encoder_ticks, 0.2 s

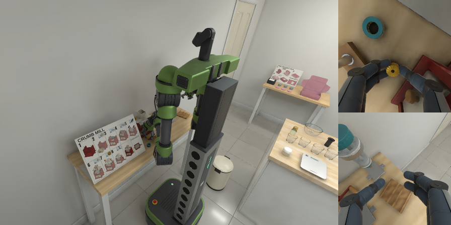R joints 57 -12 141 51 -99 80, 371 -468 197, 49 -41 -77, -64 -77 -1, 36, tips 0 -27 145, 12 26 146, -12 26 146. L joints -40 -19 125 -35 -85 -122, 341 82 21, 0 0 -100, 93 37 0, 15, tips 0 16 144, 12 -16 146, -12 -17 146. Torso joints 712. Base. Camera -421 886 981, 49 -69 -53, -76 -64 11
2701,1914,3656,2624,922,2963,36,0,-27,145,12,26,146,-12,26,146,1590,1834,3466,1652,1078,665,15,0,16,144,12,-16,146,-12,-17,146,712,0,0,2048

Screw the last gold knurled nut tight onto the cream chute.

2701,1914,3656,2624,922,2963,36,0,-27,145,12,25,146,-12,26,146,1590,1835,3477,1653,1068,658,0,0,7,140,12,-9,143,-12,-8,143,712,0,0,2048
